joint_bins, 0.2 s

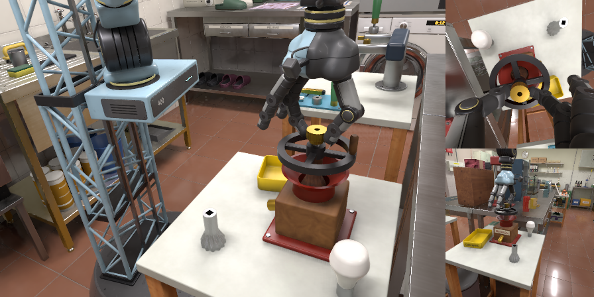R joints 53 26 34 105 -18 54 -164, 618 -278 1073, 0 0 -100, -89 45 0, 31, tips 0 -28 175, 30 99 175, 0 26 178, -30 99 175. Torso joints 519. Camera 647 -838 1357, -31 81 -50, 95 31 -8

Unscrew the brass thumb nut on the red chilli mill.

125 127 125 129 129 126 140 52 128 127 128 128 128 128 128 130 128 128 128 128 128
